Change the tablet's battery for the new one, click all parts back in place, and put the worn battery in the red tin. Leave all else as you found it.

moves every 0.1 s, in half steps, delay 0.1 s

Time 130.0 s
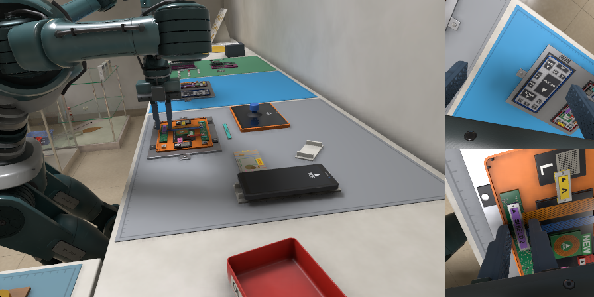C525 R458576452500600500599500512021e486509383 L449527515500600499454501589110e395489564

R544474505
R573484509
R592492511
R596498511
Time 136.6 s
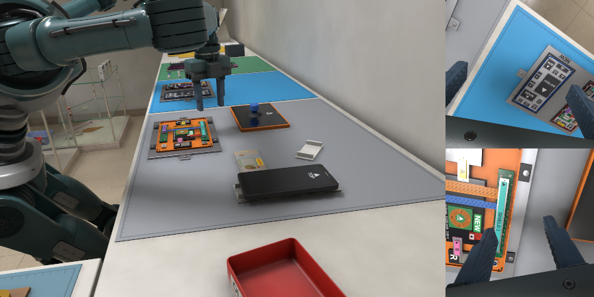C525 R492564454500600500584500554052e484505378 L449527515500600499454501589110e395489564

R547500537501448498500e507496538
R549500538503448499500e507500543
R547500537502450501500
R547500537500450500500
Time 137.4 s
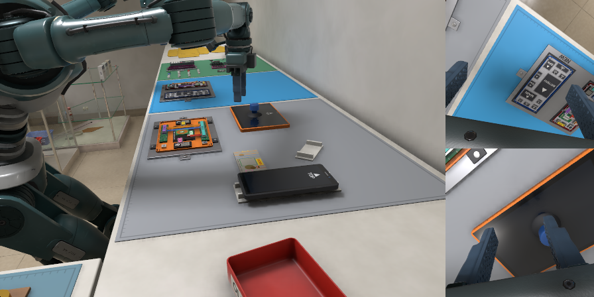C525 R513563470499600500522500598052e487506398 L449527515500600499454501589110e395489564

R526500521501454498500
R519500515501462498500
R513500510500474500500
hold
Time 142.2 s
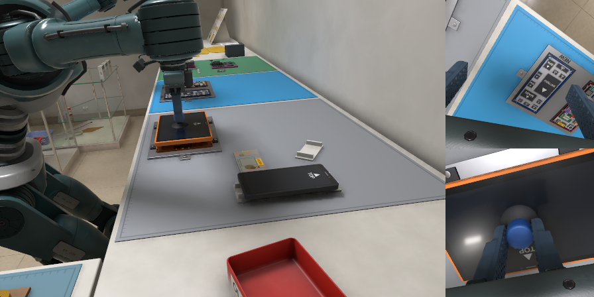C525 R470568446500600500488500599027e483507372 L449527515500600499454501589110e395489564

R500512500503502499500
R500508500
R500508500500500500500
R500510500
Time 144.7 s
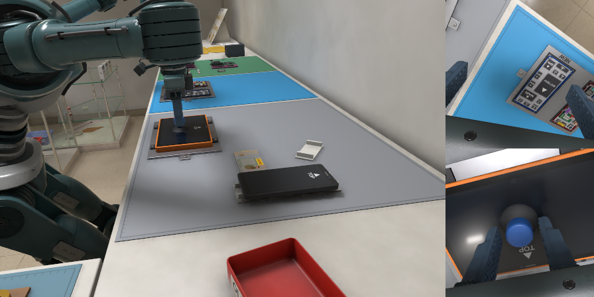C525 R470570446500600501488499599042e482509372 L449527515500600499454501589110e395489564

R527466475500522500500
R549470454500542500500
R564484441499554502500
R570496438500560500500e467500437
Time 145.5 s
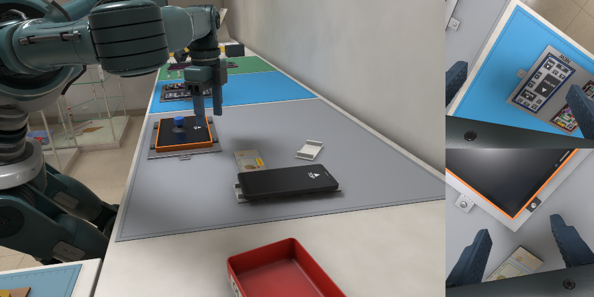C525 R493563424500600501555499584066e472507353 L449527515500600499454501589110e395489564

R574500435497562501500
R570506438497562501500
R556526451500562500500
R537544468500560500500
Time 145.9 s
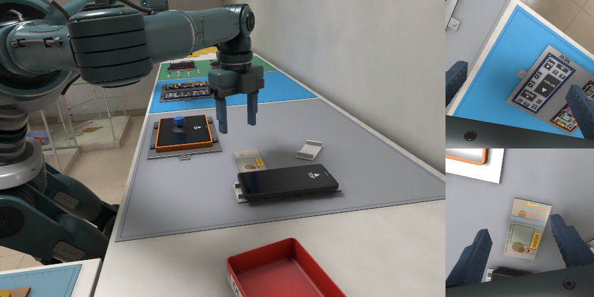C525 R509564410500600500588500548066e468509347 L449527515500600499454501589110e395489564

R518544484498554499500
R506532496498544499500
R499518502501524498500e499498502
R497506501500508500500
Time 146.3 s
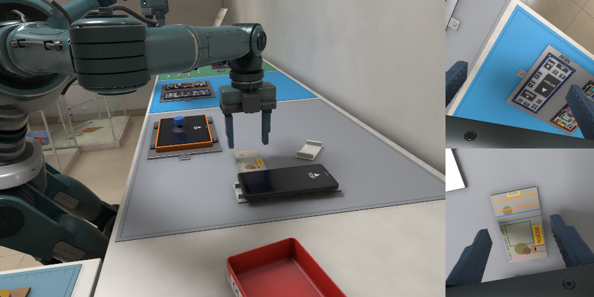C525 R512572407500600500599500513066e467511347 L449527515500600499454501589110e395489564

hold
R500500500
R501502498
R503510488
R503520479
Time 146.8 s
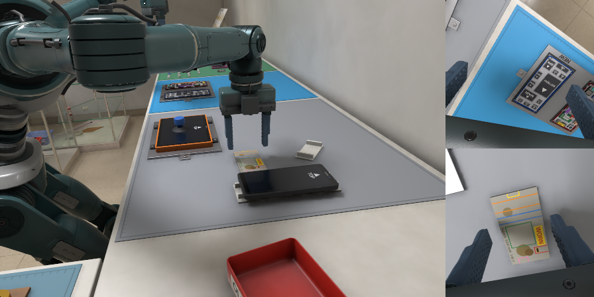C525 R512573407500600500599500511066e467511347 L449527515500600499454501589110e395489564

R502524481
R501524487
R501520494
R501514498
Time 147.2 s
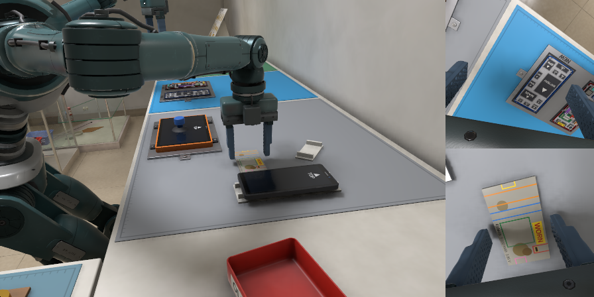C525 R512577403500600500599500511066e466512345 L449527515500600499454501589110e395489564

R502508501
R500506500
hold
hold
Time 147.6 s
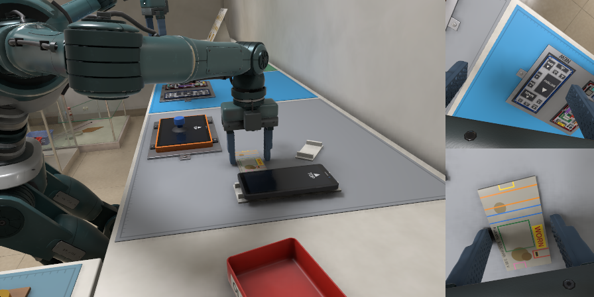C525 R513580403500600500599500512066e466513345 L449527515500600499454501589110e395489564

R500500500501498498481
hold
R500500500500500500500
hold
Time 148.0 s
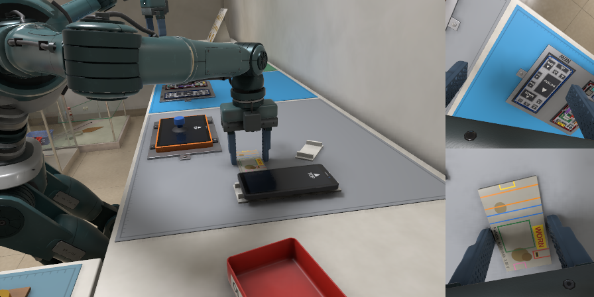C525 R512580403500600500599500512056e466513345 L449527515500600499454501589110e395489564

hold
hold
R500486500
R500466500
R500446500
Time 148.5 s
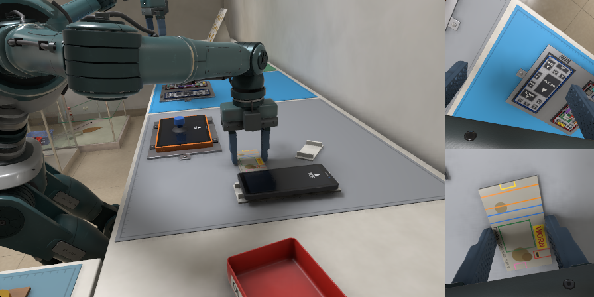C525 R512579403500600500599500512055e466512345 L449527515500600499454501589110e395489564

R500432500
R500436500
R499448502
R499472502
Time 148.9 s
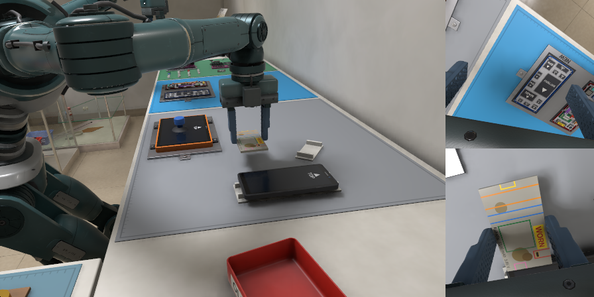C525 R512566403500600500599500512055e465510344 L449527515500600499454501589110e395489564

hold
hold
B500500499
B499497490
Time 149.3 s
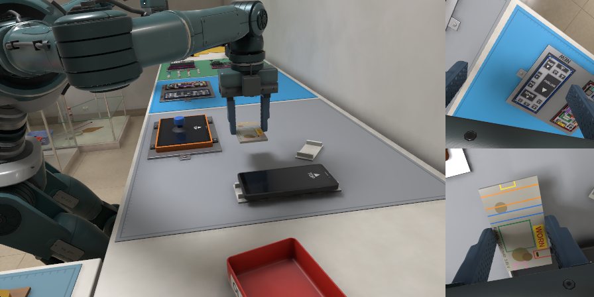C525 R512562403500600500599500512055e465510344 L449527515500600499454501589110e395489564

B498491473
B496486456
B495482444
B495481441
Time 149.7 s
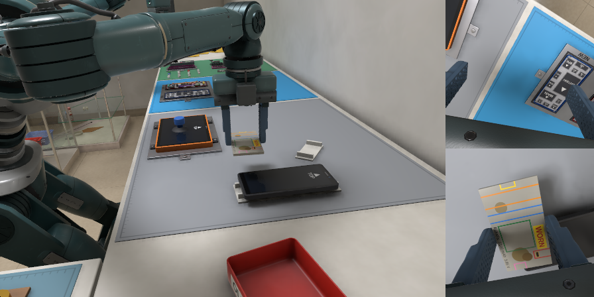C525 R509562385500600500600500502055e458510334 L457527503500600499463501593110e405489559

B495482443
B496485453
B497490469
R500498502 B499496487
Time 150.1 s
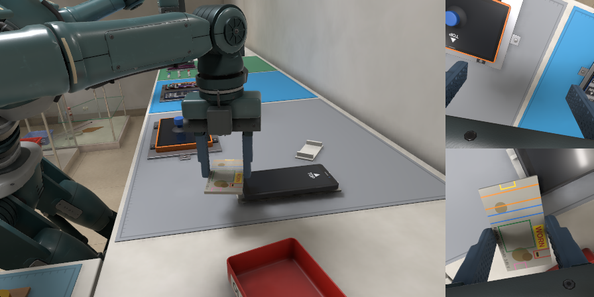C525 R499563356500600500599500486055e440510313 L466527481500600500478500597110e425489543

hold
hold
hold
hold
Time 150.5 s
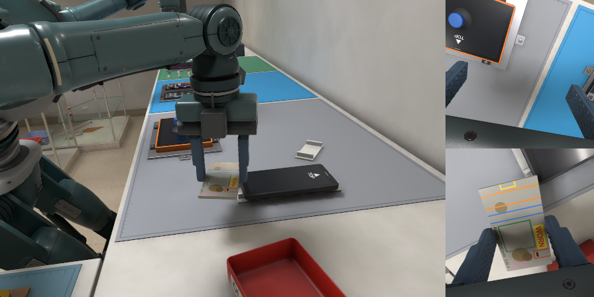C525 R498562355500600500599500485055e437510311 L467527480500600499479501598110e428489541

R504500488500498500500
R510502475500496500500
R517504456500486500500
R524504439500476500500
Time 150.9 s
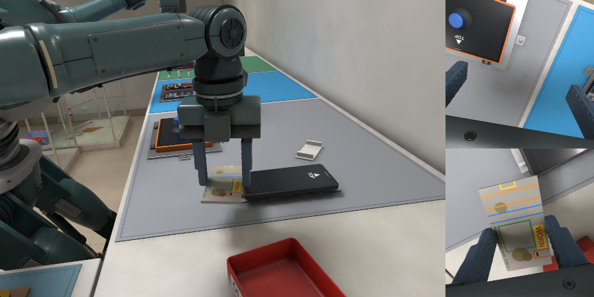C525 R500563351500600500599500488055e437510311 L467527480500600499479501598110e428489541

R528504426500472500500
R530504416500470498500
R533506412500470498500
R535506412498470498500
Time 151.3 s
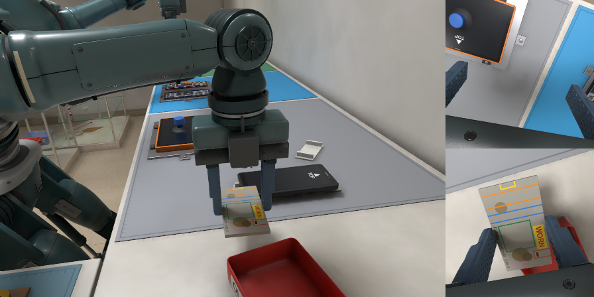C525 R505564334500600501600500510055e434511309 L467527480500600499479501598110e428489541

R531506420498472500500
R528504426498472500500
R524502441500472498500
R517502460500476498500
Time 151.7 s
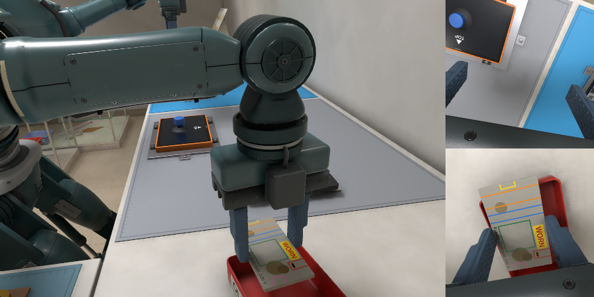C525 R512565316500600500595500531055e436511310 L467527480500600499479501598110e428489541

R509502481
R503500494498496500500
hold
hold
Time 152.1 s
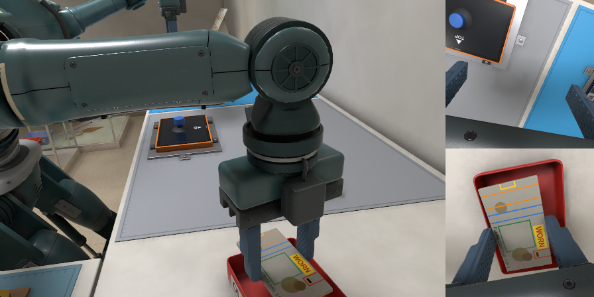C525 R513565312500600500592500539055e438511311 L467527480500600499479501598110e428489541

R507510493500504500500
R512522486500508500500
R512542486500508500500
R510554489500506500500e513506508
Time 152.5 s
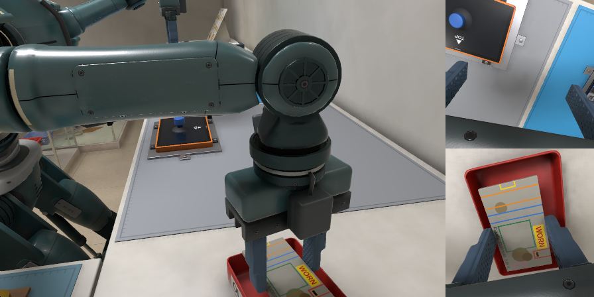C525 R515569310500600500593500536055e439512312 L467527480500600499479501598110e428489541

R505550495
R502536498
R500524500
R500514500
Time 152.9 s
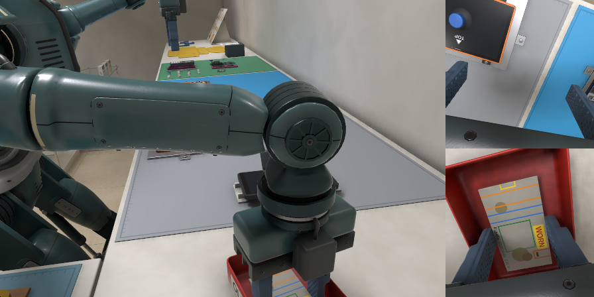C525 R516579309500600500594500534055e441513314 L467527480500600499479501598110e428489541

R500508500
hold
hold
R500502500
R500500500500500500510
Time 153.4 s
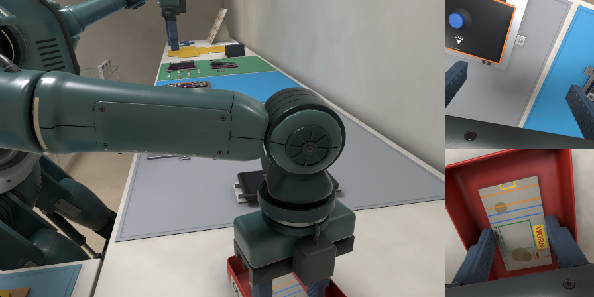C525 R516579309500600500594500534055e442514314 L467527480500600499479501598110e428489541

R500500500500500500504
hold
R500498500
R500496500
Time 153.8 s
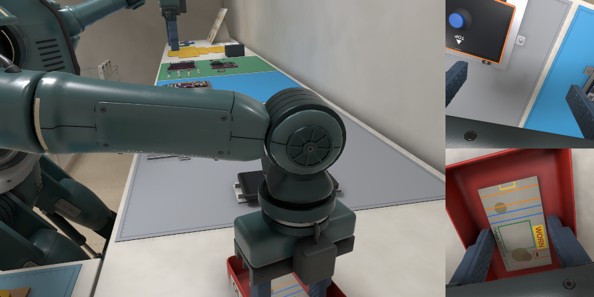C525 R516579309500600500594501534059e442514314 L467527480500600499479501598110e428489541

R500482500
R500466500
R500444500
R500428500
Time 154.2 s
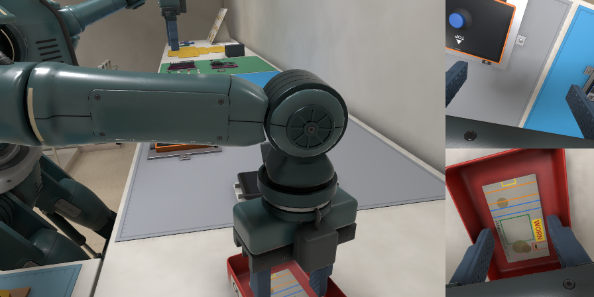C525 R516574309500600500594500534059e441513313 L467527480500600499479501598110e428489541

R500418500
R500418500500500500531
R500432500
R500450500
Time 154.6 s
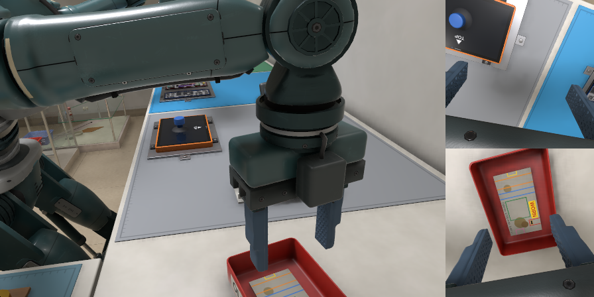C525 R516556309500600500594500534070e441509313 L467527480500600499479501598110e428489541

R500474500
hold
hold
hold
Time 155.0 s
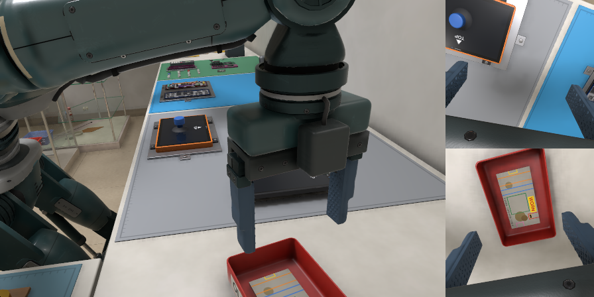C525 R516552309500600500594500534090e442507314 L467527480500600499479501598110e428489541

hold
hold
R500500500
hold
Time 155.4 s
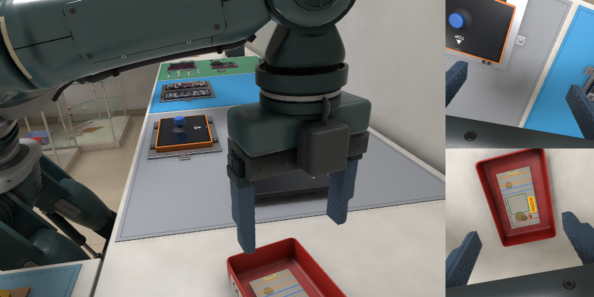C525 R516552309500600500594500534090e442507314 L467527480500600499479501598110e428489541

hold
hold
hold
hold
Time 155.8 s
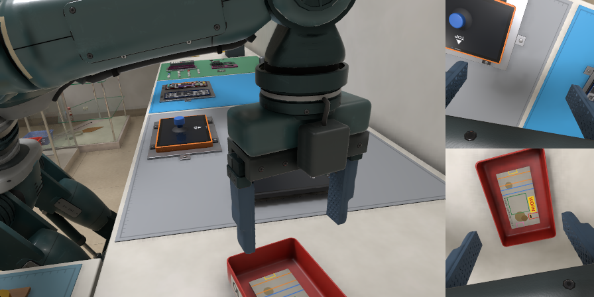C525 R516552309500600500594500534090e442507314 L467527480500600499479501598110e428489541

done
